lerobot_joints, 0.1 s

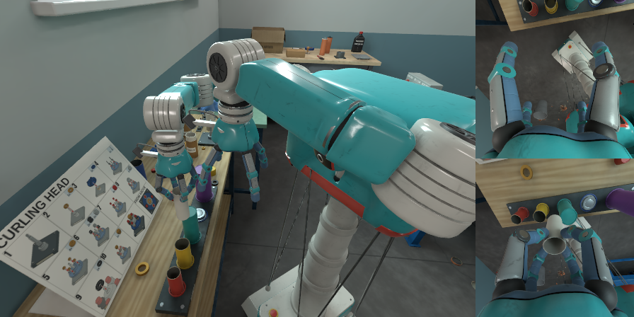R joints 80 41 -59 86 -92 101 60, 502 -153 243, -1 0 -100, -100 0 1, 29, tips 0 -21 124, 21 0 123, 0 21 124, -22 0 123. L joints 106 22 -66 78 -76 101 -10, 418 -24 356, 0 0 -100, -1 -100 0, 126, tips 0 73 123, 73 0 123, 0 -73 123, -73 0 123. Torso joints 528. Base. Camera 619 307 663, -44 -70 -57, -85 52 2
{"right_j1.pos": 80.3, "right_j2.pos": 40.6, "right_j3.pos": -59.3, "right_j4.pos": 85.7, "right_j5.pos": -92.5, "right_j6.pos": 100.9, "right_j7.pos": 60.0, "right_grip.pos": 23, "right_thumb_x.pos": 0.0, "right_thumb_y.pos": -21.4, "right_thumb_z.pos": 123.7, "right_index_x.pos": 21.2, "right_index_y.pos": 0.0, "right_index_z.pos": 122.7, "right_middle_x.pos": 0.0, "right_middle_y.pos": 21.4, "right_middle_z.pos": 123.6, "right_ring_x.pos": -22.4, "right_ring_y.pos": 0.0, "right_ring_z.pos": 122.9, "left_j1.pos": 105.7, "left_j2.pos": 22.5, "left_j3.pos": -66.1, "left_j4.pos": 78.1, "left_j5.pos": -75.5, "left_j6.pos": 100.5, "left_j7.pos": -10.3, "left_grip.pos": 100, "left_thumb_x.pos": 0.0, "left_thumb_y.pos": 72.7, "left_thumb_z.pos": 123.1, "left_index_x.pos": 72.8, "left_index_y.pos": 0.0, "left_index_z.pos": 123.1, "left_middle_x.pos": 0.0, "left_middle_y.pos": -72.8, "left_middle_z.pos": 123.1, "left_ring_x.pos": -72.8, "left_ring_y.pos": 0.0, "left_ring_z.pos": 123.1, "t1.pos": 527.8, "forward.pos": 0.0, "left.pos": 0.0, "turn_left.pos": 0.0}

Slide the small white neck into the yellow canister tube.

{"right_j1.pos": 81.7, "right_j2.pos": 34.6, "right_j3.pos": -61.3, "right_j4.pos": 78.9, "right_j5.pos": -94.6, "right_j6.pos": 99.1, "right_j7.pos": 54.0, "right_grip.pos": 12, "right_thumb_x.pos": 0.0, "right_thumb_y.pos": -12.9, "right_thumb_z.pos": 120.3, "right_index_x.pos": 12.2, "right_index_y.pos": 0.0, "right_index_z.pos": 119.0, "right_middle_x.pos": 0.0, "right_middle_y.pos": 8.7, "right_middle_z.pos": 118.6, "right_ring_x.pos": -12.5, "right_ring_y.pos": 0.0, "right_ring_z.pos": 119.0, "left_j1.pos": 105.8, "left_j2.pos": 22.4, "left_j3.pos": -66.1, "left_j4.pos": 78.0, "left_j5.pos": -75.5, "left_j6.pos": 100.5, "left_j7.pos": -10.3, "left_grip.pos": 100, "left_thumb_x.pos": 0.0, "left_thumb_y.pos": 72.7, "left_thumb_z.pos": 123.1, "left_index_x.pos": 72.8, "left_index_y.pos": 0.0, "left_index_z.pos": 123.1, "left_middle_x.pos": 0.0, "left_middle_y.pos": -72.8, "left_middle_z.pos": 123.1, "left_ring_x.pos": -72.8, "left_ring_y.pos": 0.0, "left_ring_z.pos": 123.1, "t1.pos": 527.8, "forward.pos": -0.1, "left.pos": 0.0, "turn_left.pos": 0.0}
